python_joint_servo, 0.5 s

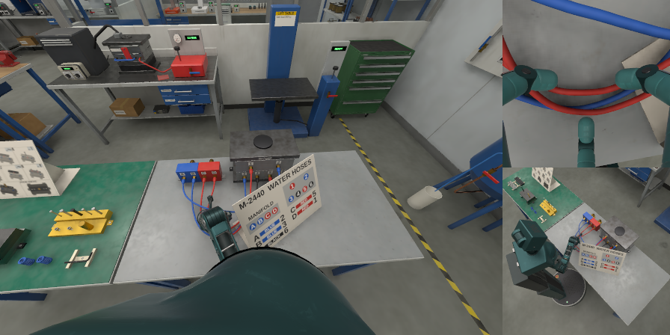R joints -42 -3 116 12 -81 140, 335 214 39, 15 -16 -97, -20 -97 13, 62, tips 0 -39 145, 35 20 146, -33 19 146. Torso joints 761. Base. Camera 104 17 800, 61 14 -78, 22 -98 0
arm.servo_j([-0.726, -0.046, 2.018, 0.215, -1.417, 2.451])
arm.gripper.move(0.062)
arm.move_thumb(0.000, -0.039, 0.145)
arm.move_index(0.035, 0.020, 0.146)
arm.move_middle(-0.033, 0.019, 0.146)
torso.move(0.761)
base.move(0.000, 0.000, 0.000)

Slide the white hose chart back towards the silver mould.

arm.servo_j([-0.700, -0.072, 2.048, 0.234, -1.395, 2.559])
arm.move_thumb(0.000, -0.040, 0.146)
arm.move_index(0.034, 0.020, 0.146)
arm.move_middle(-0.034, 0.020, 0.146)
